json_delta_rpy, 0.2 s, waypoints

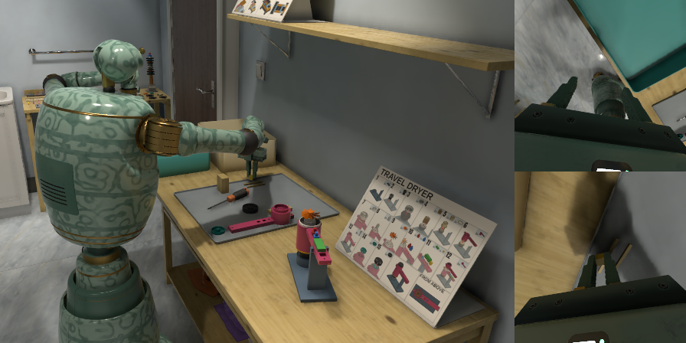R 629 -198 40, 0 0 -100, 15 -99 0, 15. L 440 301 210, 0 0 -100, 19 -98 0, 80. Base. Camera -884 -1193 792, 78 50 -38, 55 -83 3

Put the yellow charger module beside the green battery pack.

{"right": {"position": {"x": -13.5, "y": -16.2, "z": 16.4}, "rotation": {"roll": -0.4, "pitch": 0.3, "yaw": 2.0}, "grip": 0.08}, "left": {"position": {"x": -0.4, "y": -0.2, "z": 0.2}, "rotation": {"roll": -0.1, "pitch": -0.1, "yaw": 0.0}}, "base": {"forward": -0.1, "left": 0.0, "turn_left": 0.0}}
